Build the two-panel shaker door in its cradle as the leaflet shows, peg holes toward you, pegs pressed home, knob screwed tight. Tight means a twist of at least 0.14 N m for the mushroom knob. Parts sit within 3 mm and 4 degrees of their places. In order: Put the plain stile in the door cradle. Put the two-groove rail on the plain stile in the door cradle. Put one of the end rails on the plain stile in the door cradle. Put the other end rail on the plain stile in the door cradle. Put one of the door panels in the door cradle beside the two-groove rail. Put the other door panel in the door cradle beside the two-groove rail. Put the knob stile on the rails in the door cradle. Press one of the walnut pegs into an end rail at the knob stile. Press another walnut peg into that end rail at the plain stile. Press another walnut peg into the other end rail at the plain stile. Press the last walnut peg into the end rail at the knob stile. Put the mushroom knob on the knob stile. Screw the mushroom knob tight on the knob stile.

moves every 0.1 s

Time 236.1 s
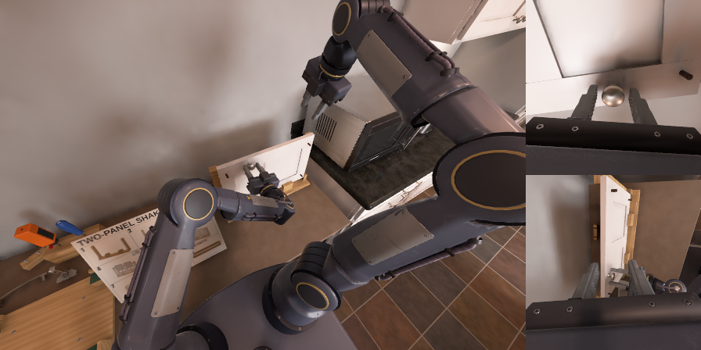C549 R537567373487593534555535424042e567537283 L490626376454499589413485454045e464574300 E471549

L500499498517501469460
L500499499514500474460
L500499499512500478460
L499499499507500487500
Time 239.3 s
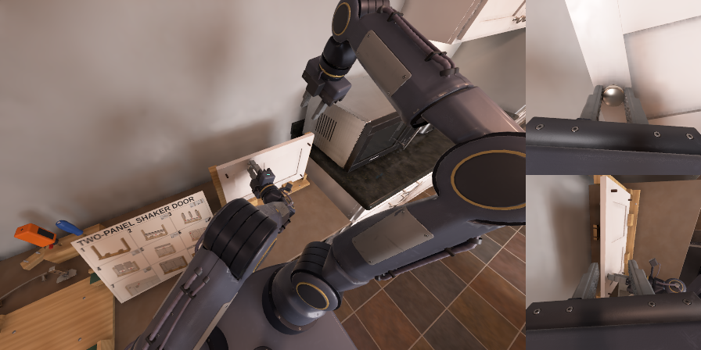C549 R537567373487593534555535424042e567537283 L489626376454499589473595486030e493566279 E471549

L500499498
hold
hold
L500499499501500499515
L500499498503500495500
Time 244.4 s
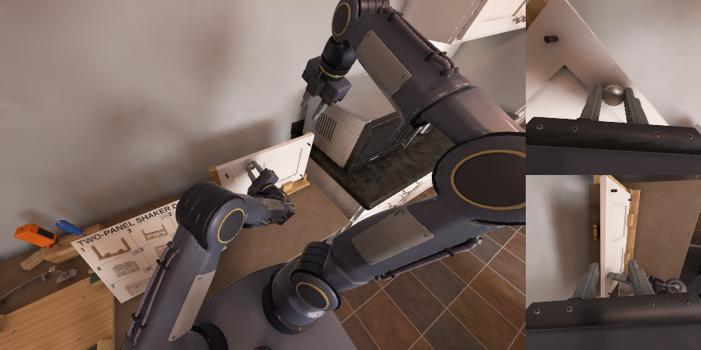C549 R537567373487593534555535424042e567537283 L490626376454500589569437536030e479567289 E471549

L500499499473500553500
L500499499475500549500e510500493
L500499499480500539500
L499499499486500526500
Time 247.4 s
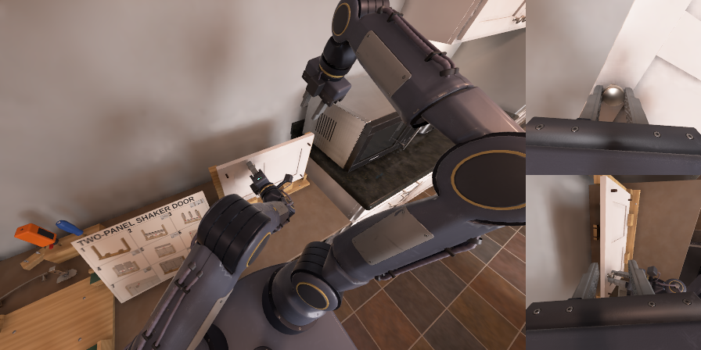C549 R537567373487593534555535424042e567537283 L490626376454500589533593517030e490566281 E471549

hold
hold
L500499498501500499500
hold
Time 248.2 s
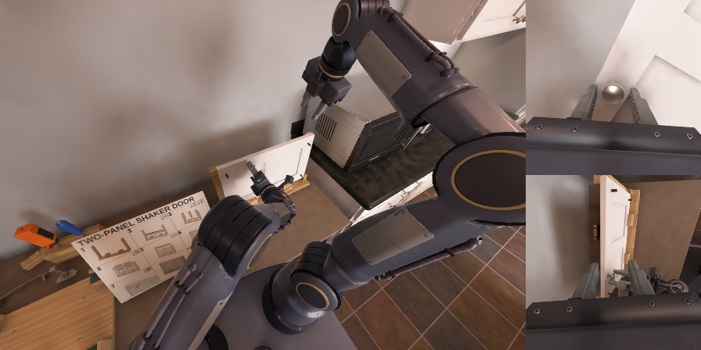C549 R537567373487593534555535424042e567537283 L491626374454500589534592518046e491565280 E471549

L512497476
L512492476
L505479494498499500500
L495464513495498499500
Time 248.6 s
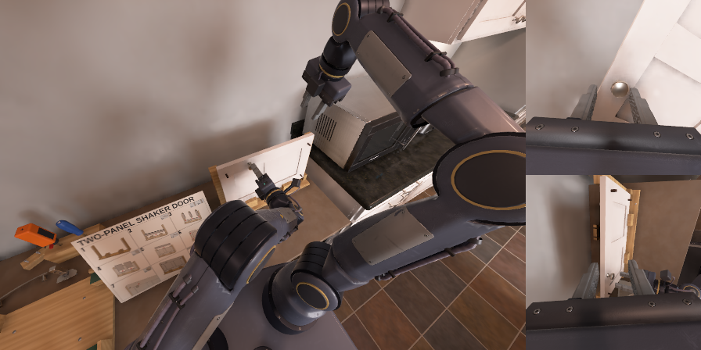C549 R537567373487593534555535424042e567537283 L494620369453502588534593516046e492562275 E471549

L488453523493497499500
L489448521493498499500e469477497
L491446515493498498500
L492445510493497498500
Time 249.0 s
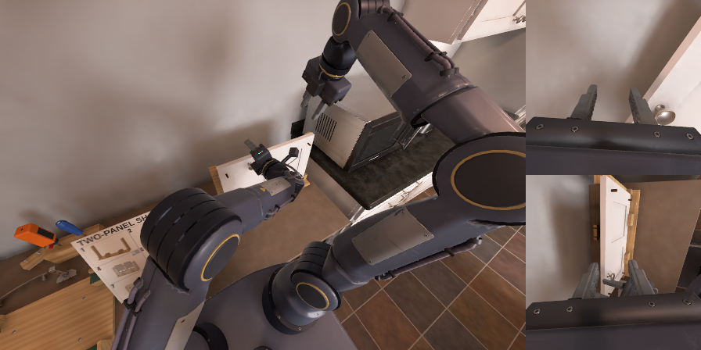C549 R537567373487593534555535424042e567537283 L490600377450512586536593508046e480552274 E471549

L495449506493498499500
L496455505494499499500
L497466503
L497474501499499500500
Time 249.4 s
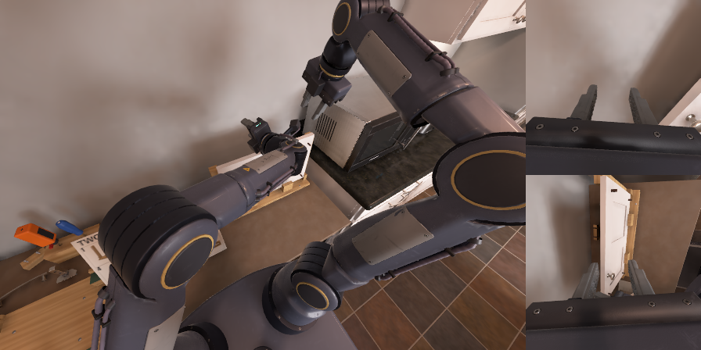C549 R537567373487593534555535424042e567537283 L489584380449518584537593502046e473547271 E471549

L498486499
hold
L500499499
hold
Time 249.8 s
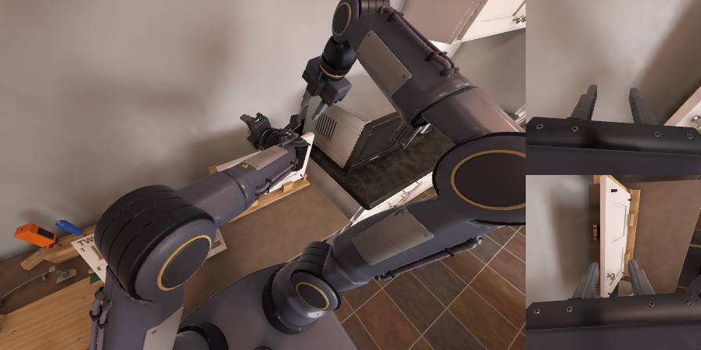C549 R537567373487593534555535424042e567537283 L489581380449519584536593502046e473547271 E471549

hold
hold
hold
hold
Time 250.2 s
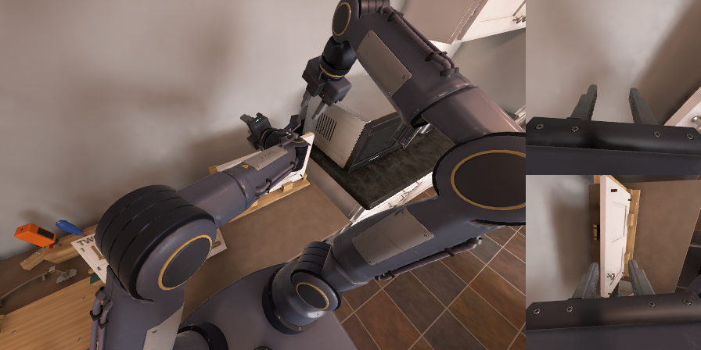C549 R537567373487593534555535424042e567537283 L489581380449518584536593502046e473547271 E471549

hold
hold
hold
hold
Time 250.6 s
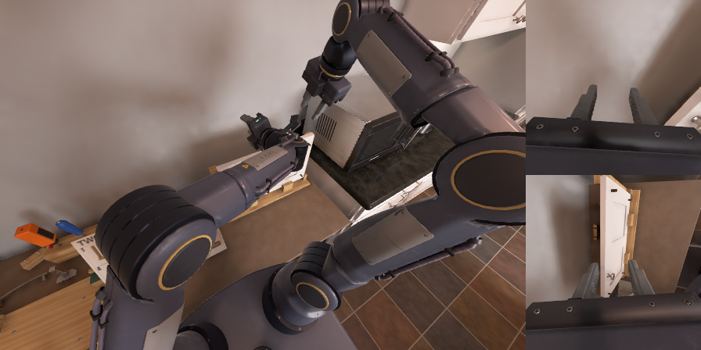C549 R537567373487593534555535424042e567537283 L489581380449518584536593502046e473547271 E471549

done
